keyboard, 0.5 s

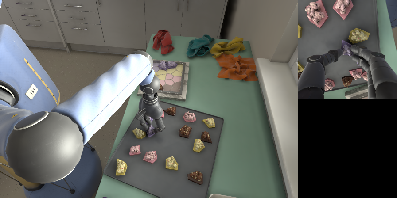R -14 791 573, 0 100 0, -72 0 70, 25, tips 0 -25 176, 15 19 178, -15 25 178. Base. Camera 835, -2 73 69, 100 3 0

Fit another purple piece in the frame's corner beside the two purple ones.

> d2 r53 w51 q14 x15
